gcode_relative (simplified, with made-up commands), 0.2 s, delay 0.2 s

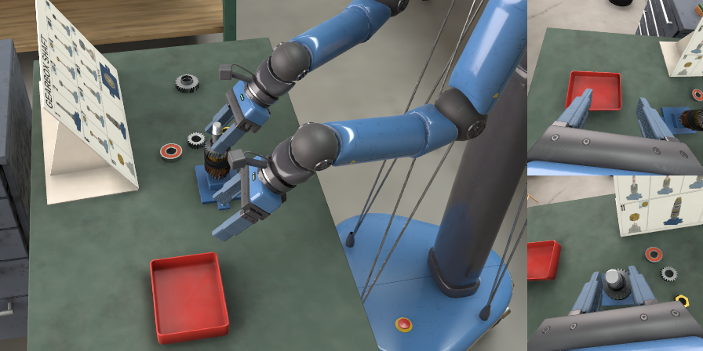R 586 61 138, 67 5 -74, 9 -100 0, 45. L 615 309 187, 66 -11 -74, -17 -99 0, 74. Base. Camera 740 1128 1155, -16 -67 -72, -98 21 3

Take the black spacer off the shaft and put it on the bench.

T1 G91 G1 X0.0 Y0.6 Z-0.3 A0.0 B0.0 C0.0 S17.9
